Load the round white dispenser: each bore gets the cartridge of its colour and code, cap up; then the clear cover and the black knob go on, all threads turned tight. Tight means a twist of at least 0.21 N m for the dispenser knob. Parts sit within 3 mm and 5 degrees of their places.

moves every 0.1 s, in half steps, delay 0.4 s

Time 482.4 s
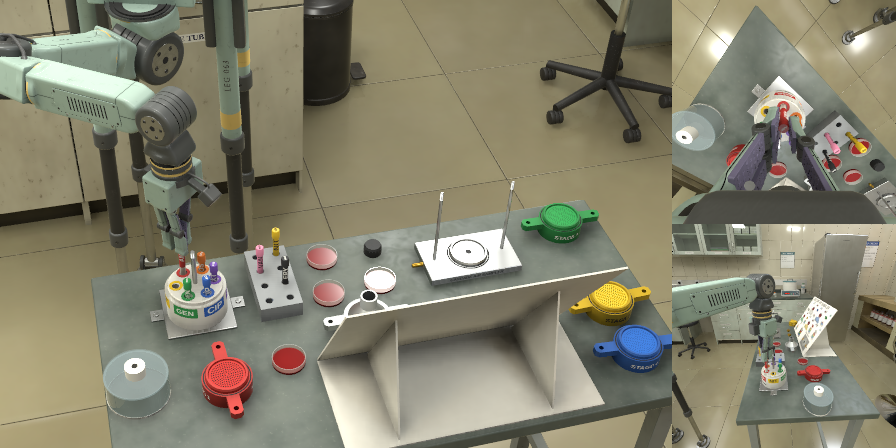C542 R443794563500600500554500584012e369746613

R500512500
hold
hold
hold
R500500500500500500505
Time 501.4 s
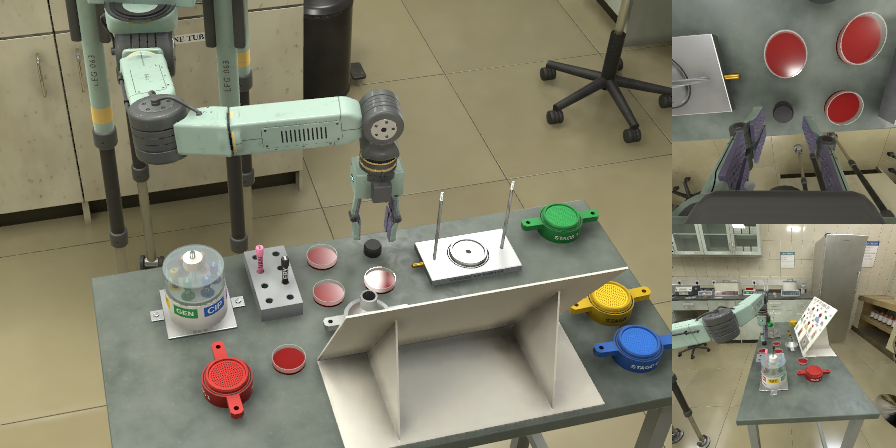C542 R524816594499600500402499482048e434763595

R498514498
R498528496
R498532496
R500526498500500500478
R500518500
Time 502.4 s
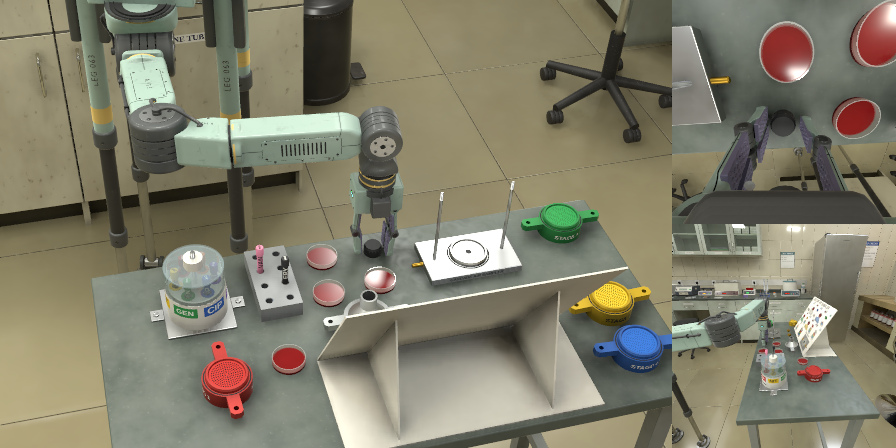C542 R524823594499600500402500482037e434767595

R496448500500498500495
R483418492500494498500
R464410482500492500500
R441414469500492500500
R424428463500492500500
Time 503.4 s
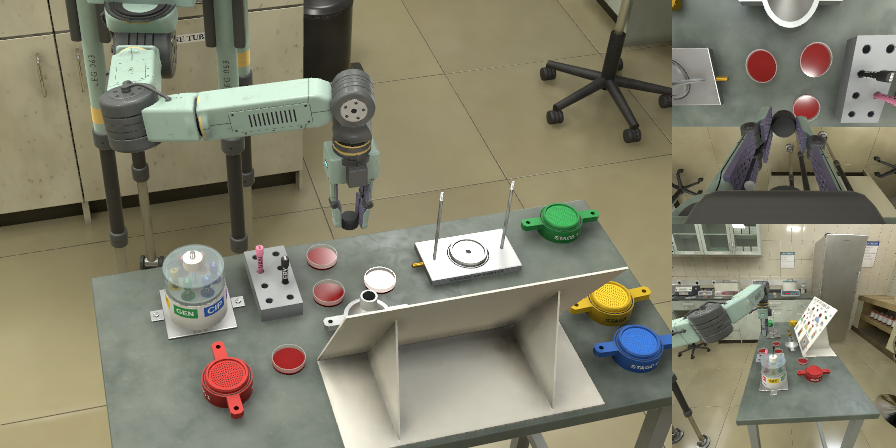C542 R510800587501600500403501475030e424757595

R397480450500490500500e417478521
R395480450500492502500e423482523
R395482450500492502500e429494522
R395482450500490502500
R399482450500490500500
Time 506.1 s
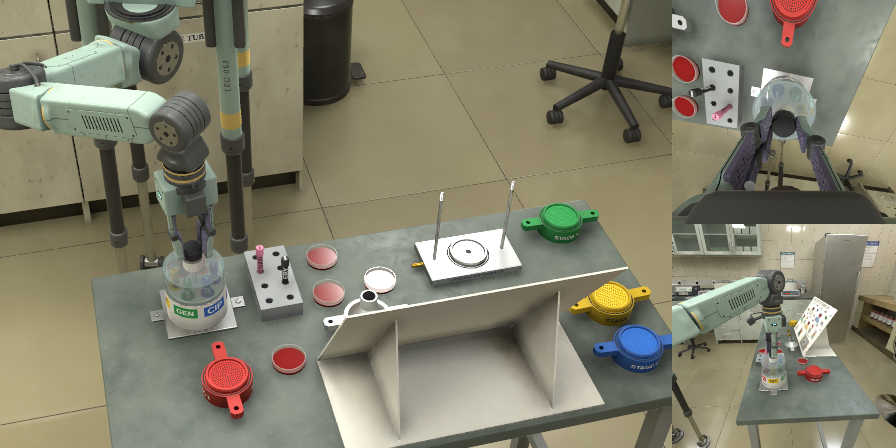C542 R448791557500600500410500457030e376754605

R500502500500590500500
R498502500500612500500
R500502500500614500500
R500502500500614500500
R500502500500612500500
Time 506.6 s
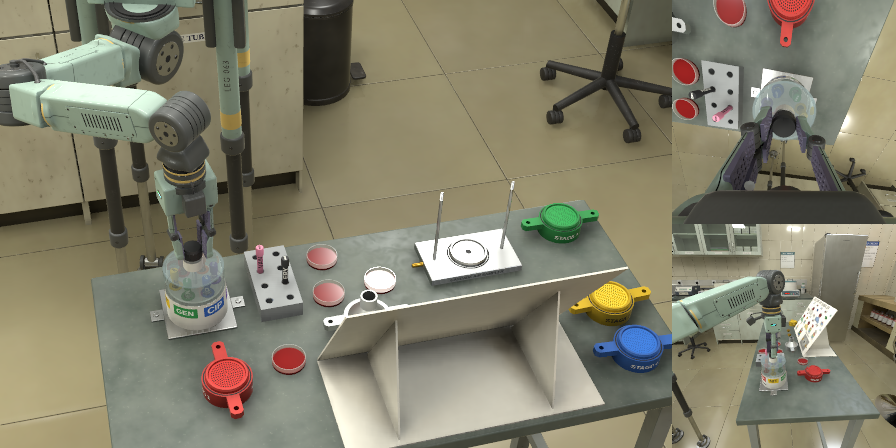C542 R448791557500600500406500466030e376753605

R500502500500614500500
R500502500500616500500e501482508
R500502500500616500500e500494502
R500502500500616500500e500498502
R500502500502616500500e500506498
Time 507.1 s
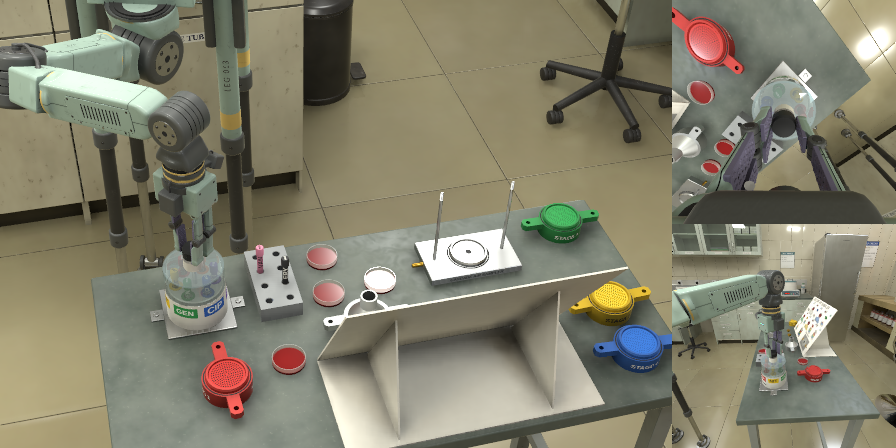C542 R448791557500600500421500561030e376746608

R500502498502616500500
R502502498500614500500e498508496
R502502498500616500500
R502502498500616500500e498506498
R500502498500616500500e500502500
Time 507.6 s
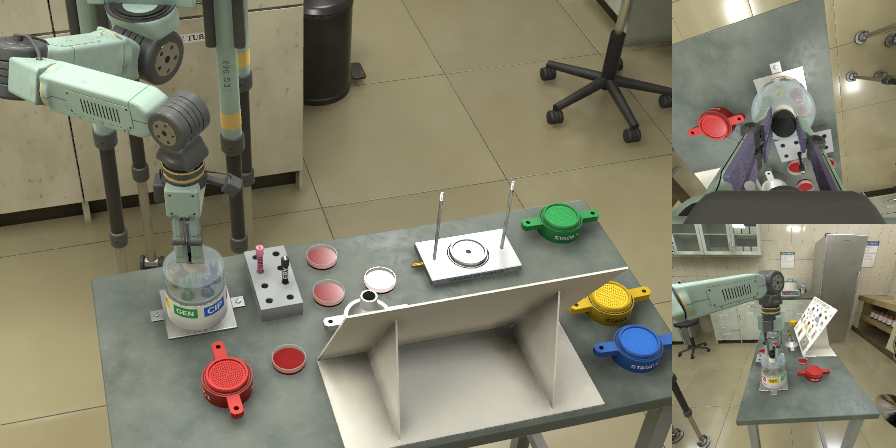C542 R448791557500600500511500599030e376744609

R500502498500614500500e500500500
R500502498500616500500e500504498
R500502498500614500500
R500502498500616500500e500508496
R500502498500614502500
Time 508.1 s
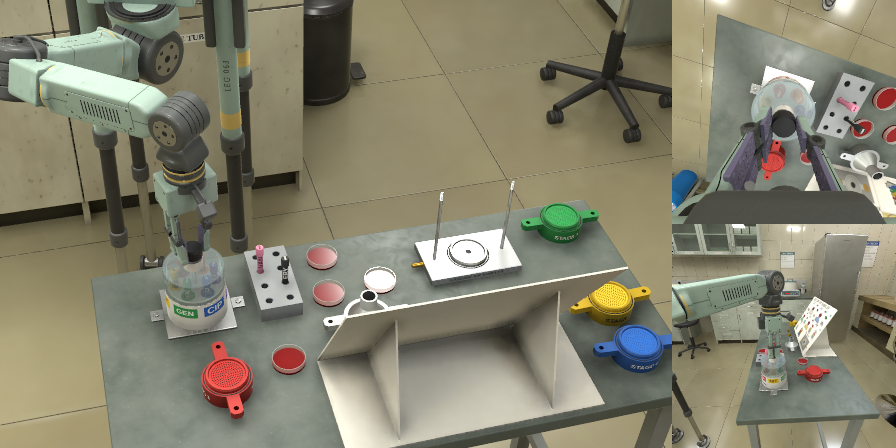C542 R448791557500600500590500544030e376744609

R500502498502616500500e502498498
R500502498502616500500e502502496
R500502498502616502500
R500502498500616502500e505484507
R500502498500608502500e502498500
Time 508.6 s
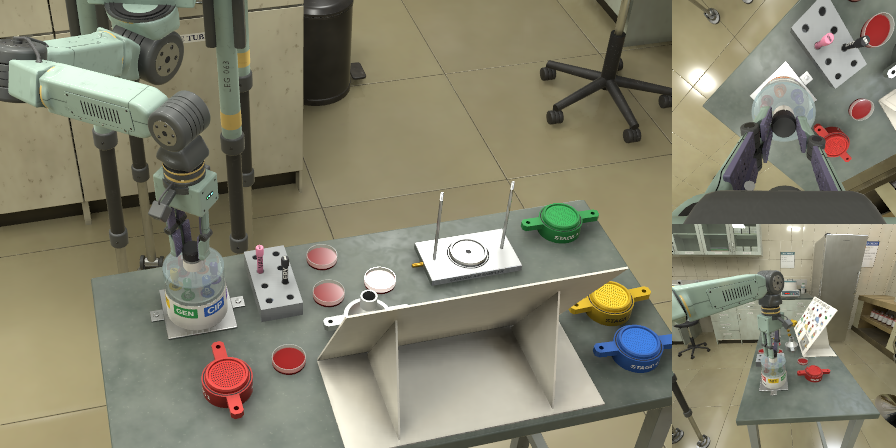C542 R448791557500600500584500446030e376744609

R500502498500572500500
Re498510496
R500502498500506500500
hold
hold
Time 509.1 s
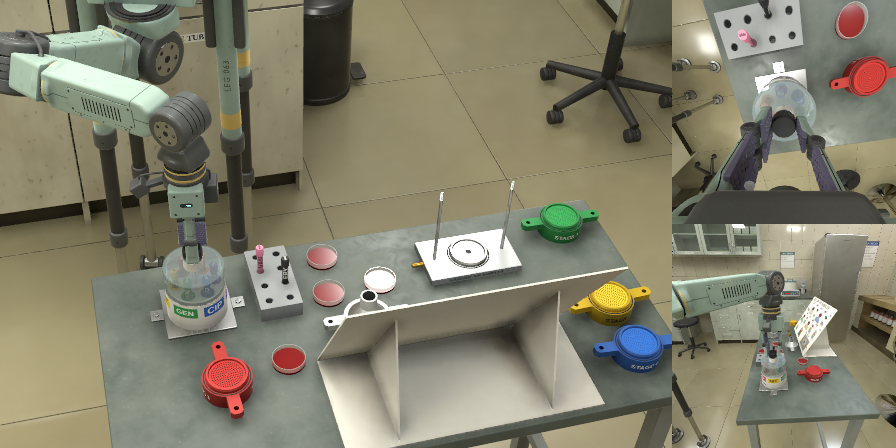C542 R449791557500600500500500400030e377743610

R500500500500500500500
hold
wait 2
R500502498500502500510
R500502498500496500500
R500502500500456500500
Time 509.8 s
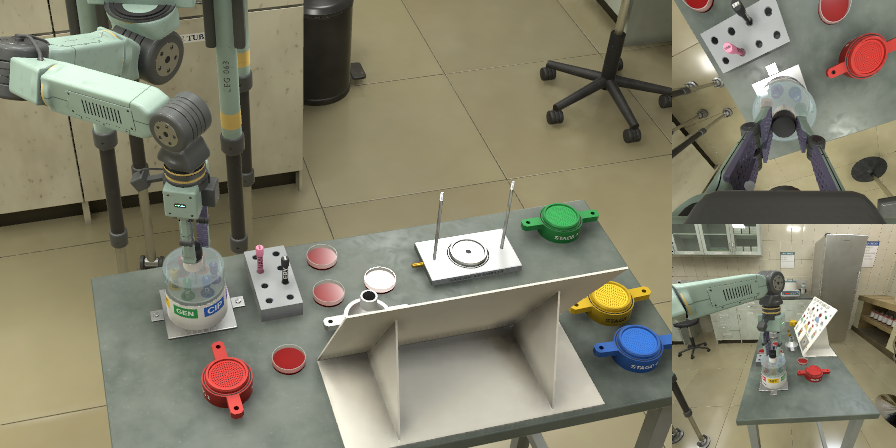C542 R449791557500600500487500401030e376744609

R500500502500412500500
R500500502500386500500
R500500500500384500500
R500500500500384500500
R500500500500382498500
R500500502500382498500e499532488
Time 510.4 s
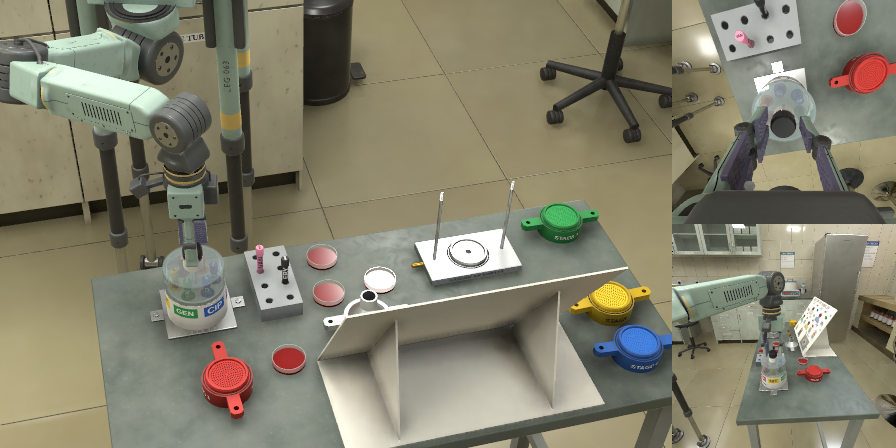C542 R448791557500600500516500401040e376746608

R500502500500384500500e501514494
R500502500498384500500e500500500
R500500500498386500500
R498500500500382500500e500500500
R500500500500384500500e500494502
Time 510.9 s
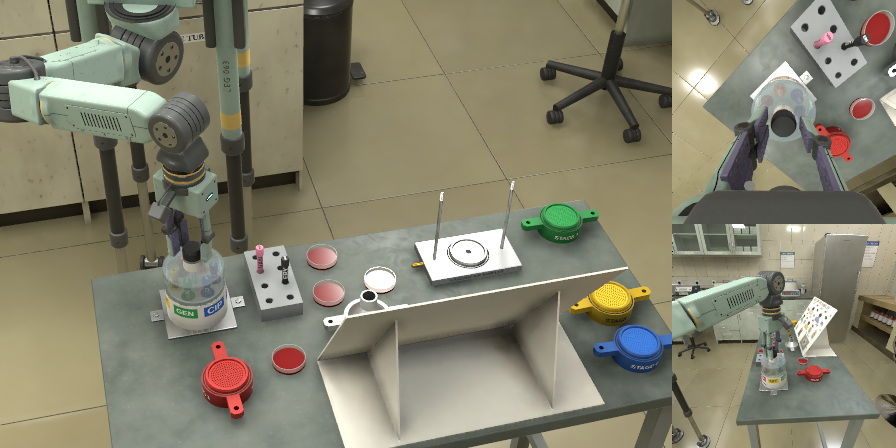C542 R448791557500600500593500463040e376753606

R498500500500382500500
R498500500500384500500e500502500
R500500498500382500500e500496502
R500500500500384500500
R500500500500382498500e500500500
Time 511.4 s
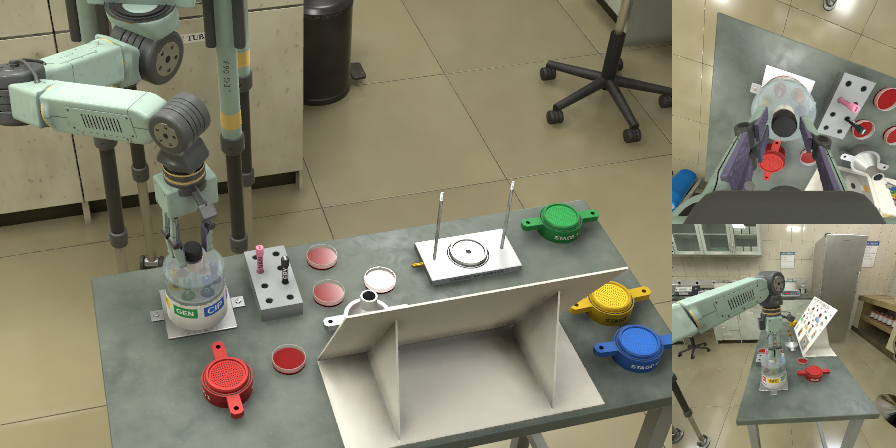C542 R448792557500600500579500561040e376753605

R500500498500384498500e498494504
R500498498498384500500
R500500500498384500500e500502498
R500502500500384500500e500496502
R500500500500386500500
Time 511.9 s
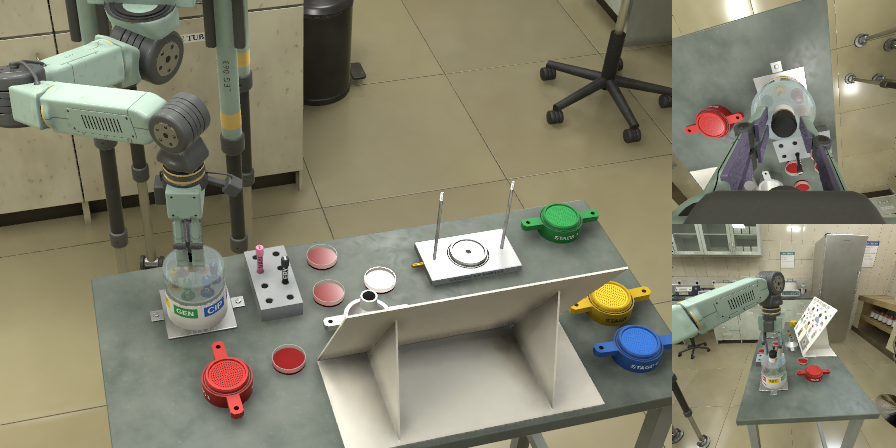C542 R448792557500600500487500599040e376754605

R502500500500384500500e502498500
R502500500500384500500e500496502
R500500500500382500500
R500500500500390500487
R500500498500428500500
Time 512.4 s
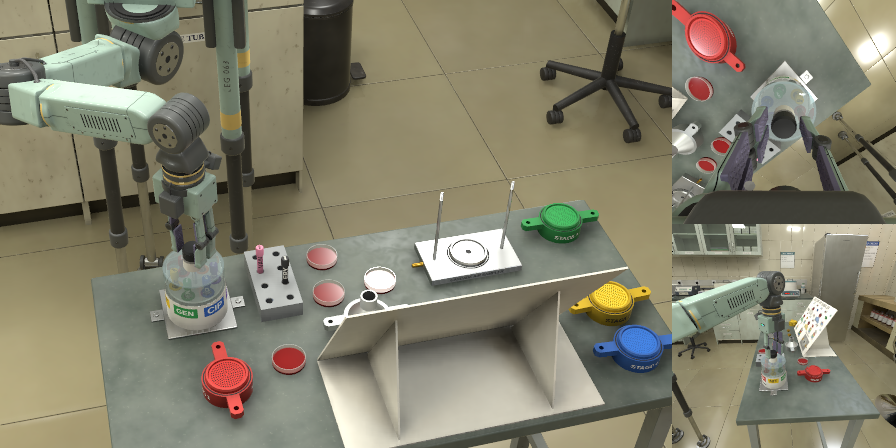C542 R448791557500600500408500540040e376754605

R500500500500474500500
R500500500500538500500
R498500500500588500500
R498500500500614500500
R498500500500618500496
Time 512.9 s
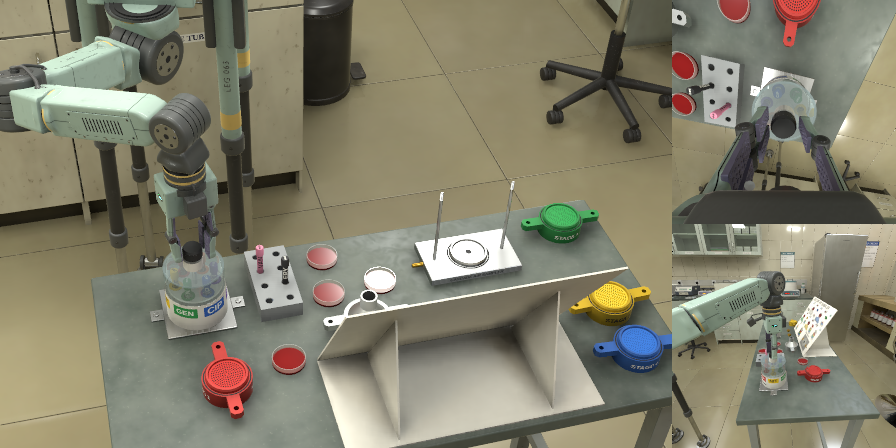C542 R448792557500600500413500451036e376756604

R500500500500616500500
R500500500500616500500
R500500500500618500500e502464514
R500500500502618500500
R500500500502618500500e503480508
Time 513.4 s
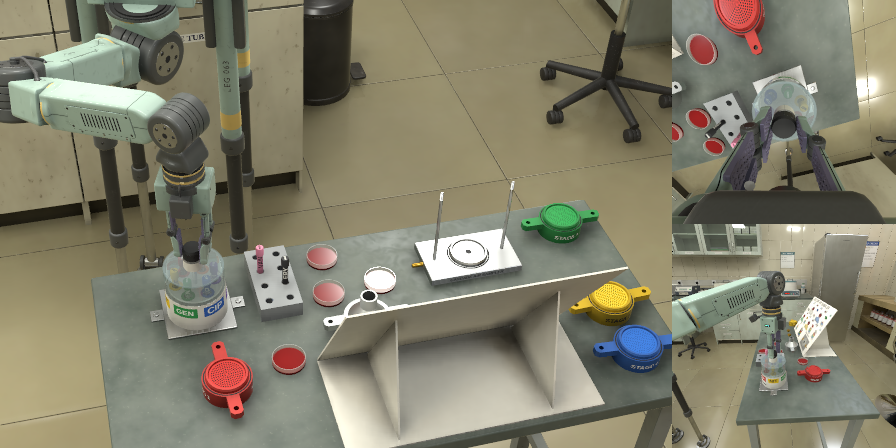C542 R448791557500600500402500518031e376752606

R502500500500618502500e502494502
R502500500500618502500e502496500
R502500500500618500500e500504498
R502500498500618500500
R502500498500618500500e500506498
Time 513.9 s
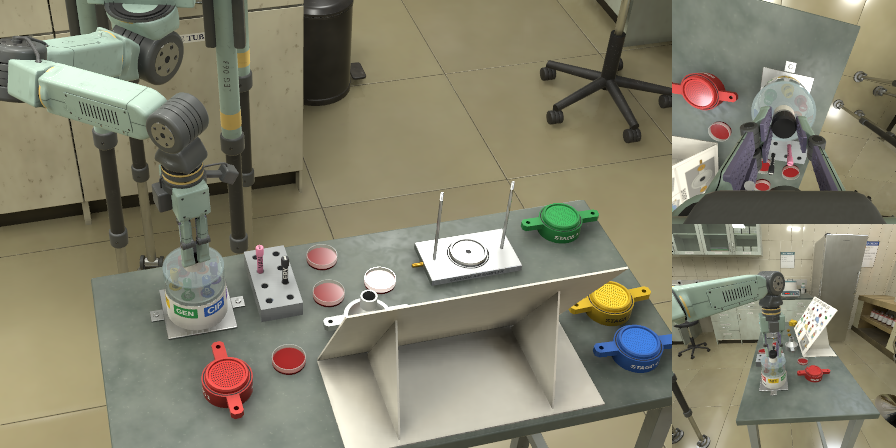C542 R448792557500600500466500594031e376745609

R502500498500618500500
R502500498500618498500e498506498
R502500498500618500500e498504498
R502500496500618500500e500500500
R502500496500618500500e500502498
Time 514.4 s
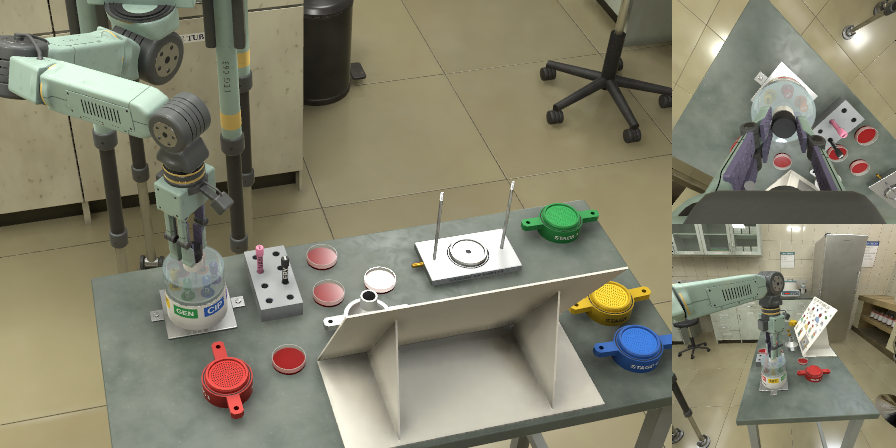C542 R448792557499600500564500577031e376744609

R500500496500620500500
R500500496500618500500e500504498
R500500496500618502500e500502500
R500500496500618502500e500506498
R500500498500618502500e500502500
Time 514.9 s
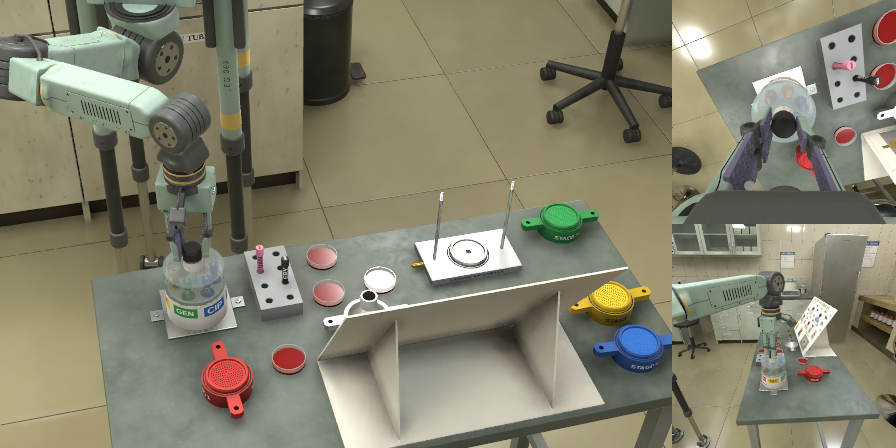C542 R448792557500600501599500484031e376744609

R500500498500620502500
R500500498500612500500
R500500498500572500500
R500500498500528500500
hold
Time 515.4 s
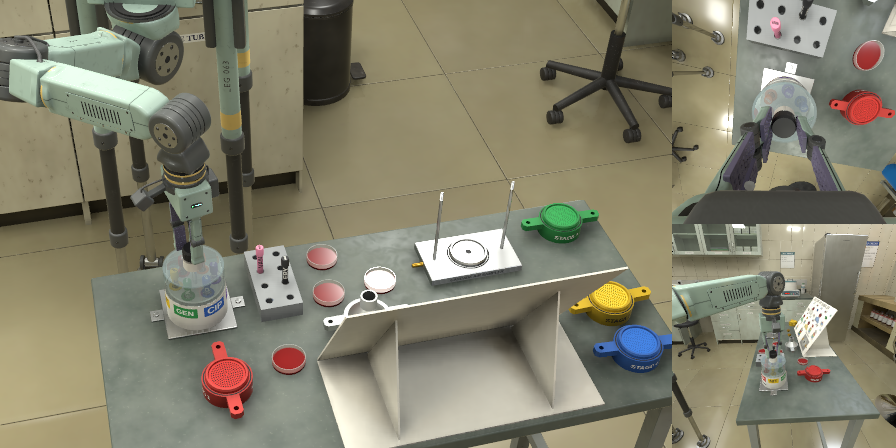C542 R449792557500600500536500407031e376744609

hold
R500500498500502500510
R500500498500496500509
R500500500500456500500
R500500502500412500500
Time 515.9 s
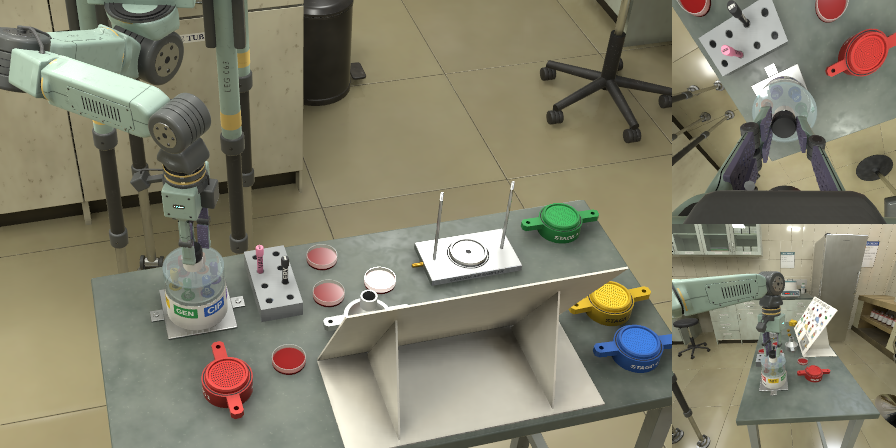C542 R449792557500600500483500402031e377741611

R500500500498388500500e494536483
R500500500498382500500
R500502500500382500500
R500502502500382500500
R500500500500382500500
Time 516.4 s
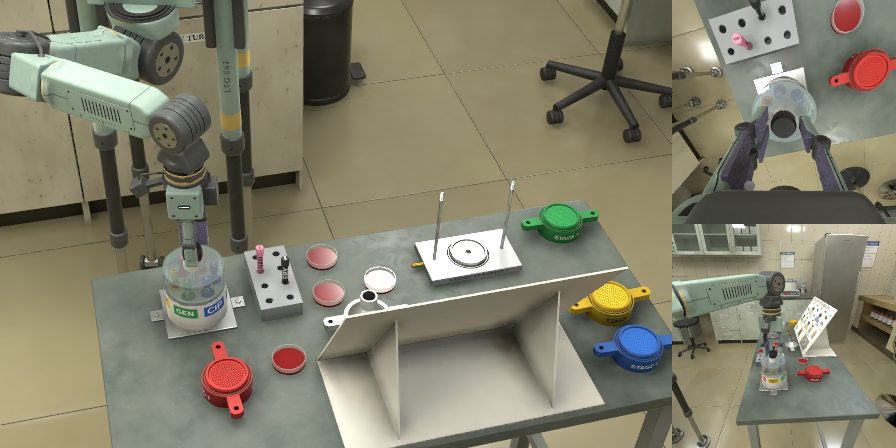C542 R448792557500600500511500401040e377743610

R500500500500382500500
R498500500500384500500
R498500502500384500500e498506500
R500500500498382500500
R500500500498382500500
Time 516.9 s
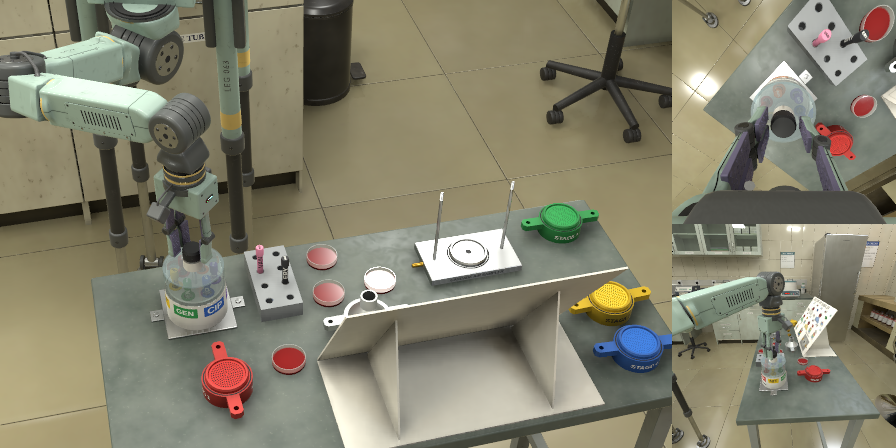C542 R448792557500600500592500460040e376751606

R500500500500382500500e500496502
R498500500500384500500
R498498500500384500500e500504498
R500502498500384500500e500494502
R500502498500382500500
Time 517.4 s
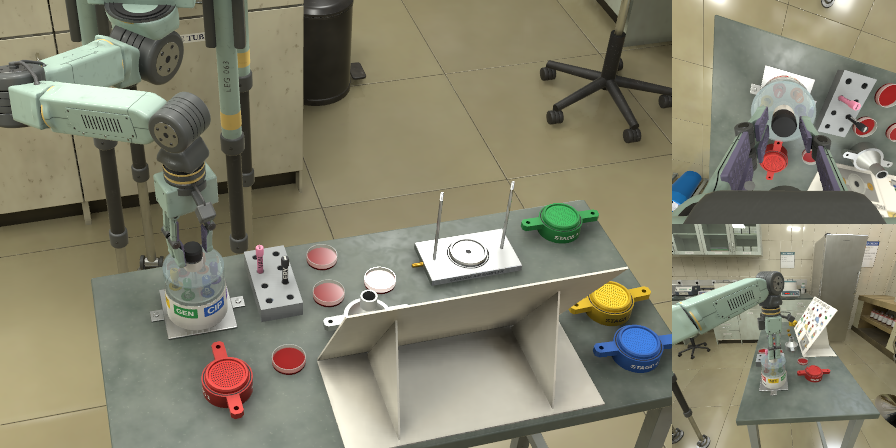C542 R448792557500600500581500559040e376755605

R500498500500382500500
R500500500500380498500e500496502
R500500498500382500500
R500498500498382500500
R502500500500384500500e500494502
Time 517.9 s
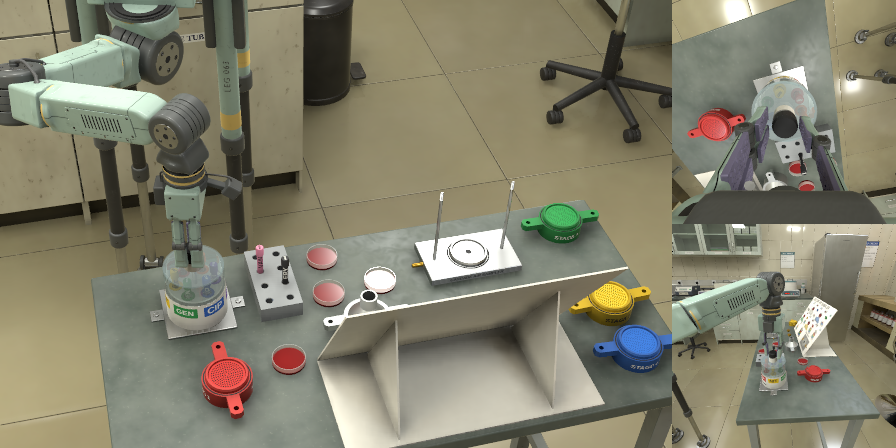C542 R448792557500600500492500600040e376754605

R500502500500384500500
R500498500500380500500
R502502500500384500500e500496502
R500502498500390500487
R500498500500428500500
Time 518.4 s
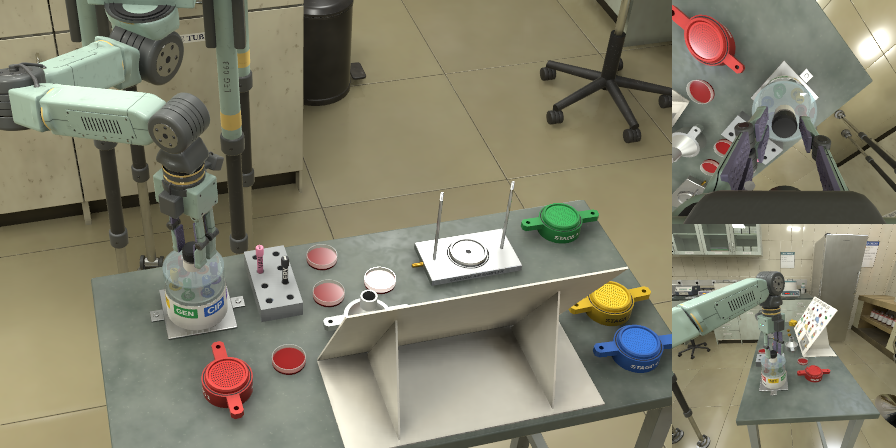C542 R448792557500600500410500543040e376754605

R500500500500474500500
R500502500500538500500e499484506
R500500500500588500500
R500500500500614500500
R500500500500618500500
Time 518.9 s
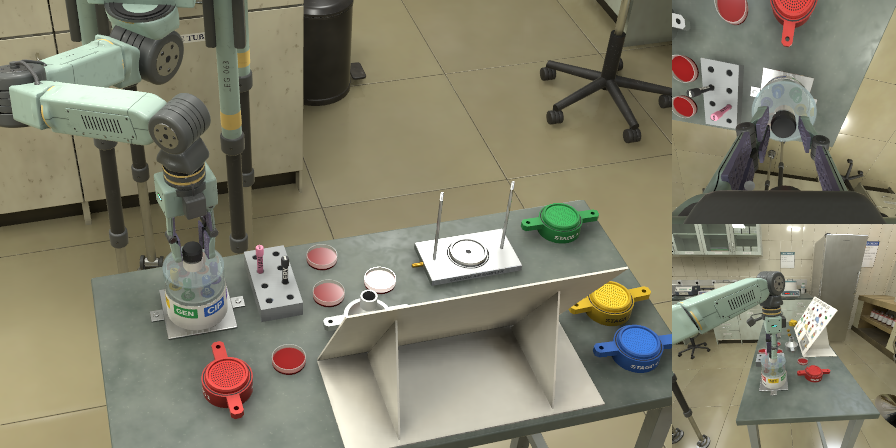C542 R448792557500600500412500453035e376754605

R500500500500618500500
R500500500500618500500
R500500500500616500500
R500500500502620500500e502492502
R500500500502618500500
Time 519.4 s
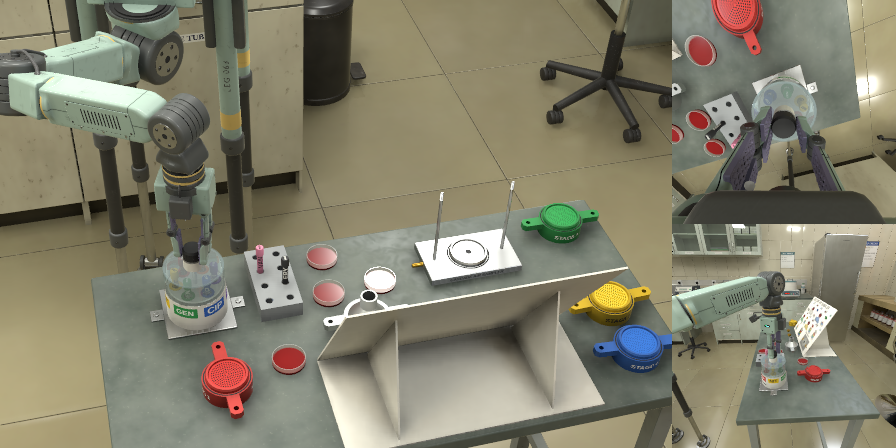C542 R448792557500600500402500520030e376749607

R502500500500618500500e500506496
R502500500500616502500
R502500498500618500500e502504498
R502500498500618500500e500504498
R502500498500618500500e500502500
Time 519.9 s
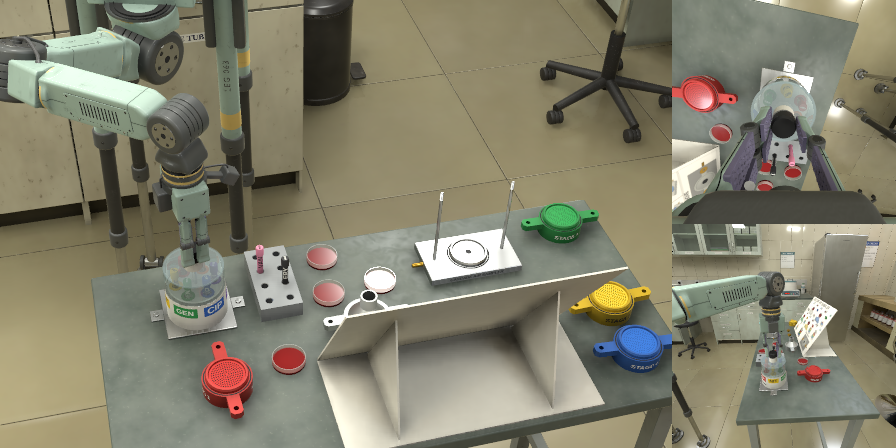C542 R448792557500600500469500595031e376744609

R502500498500618500500e500502498
R500500498500616500500
R500500498500618500500e500504498
R500500498500620500500
R500500498500618500500e500504498
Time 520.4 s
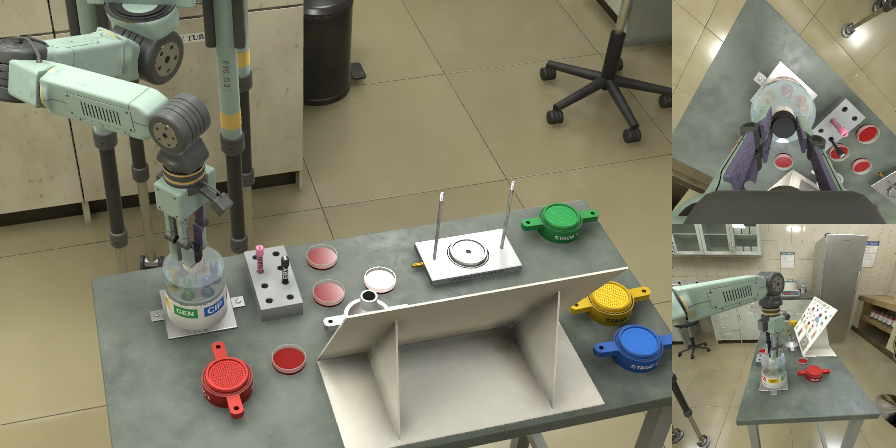C542 R448792557500600500566500575030e376744609

R500500498500616500500e500502498
R500500498500620500500e500502498
R500500498500620500500e500504498
R500500498500620502500
R498500498500620502500e500504498
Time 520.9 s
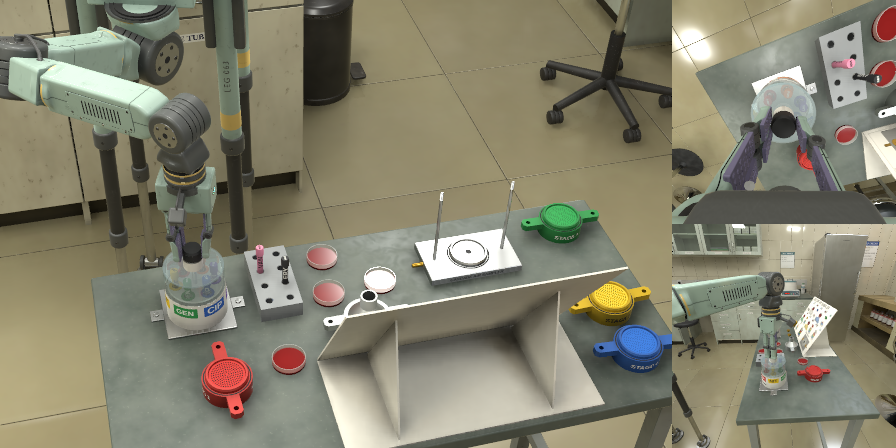C542 R448792557500600500598500482030e376744609

R498500498500616500500
R498500498502610500500e502490504
R498500498502572500500
hold
hold
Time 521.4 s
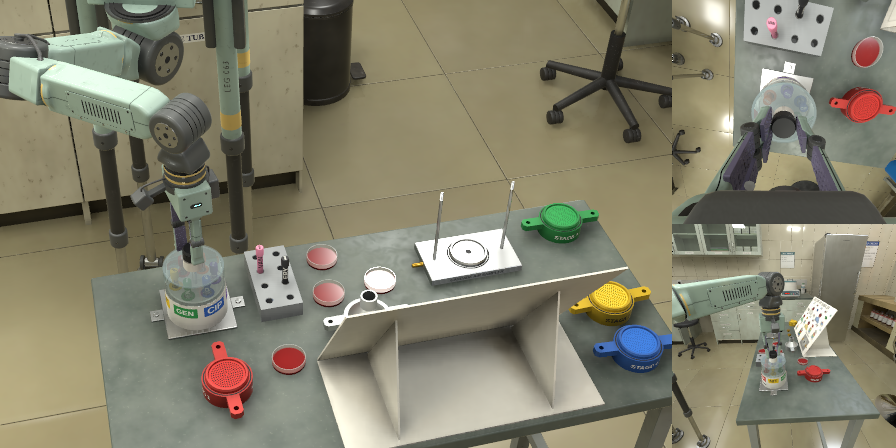C542 R449792557500600500533500405030e376744609

R500500500500500500500
hold
hold
R500500500500502500510
R498500500500496500500
R500500500500460500500
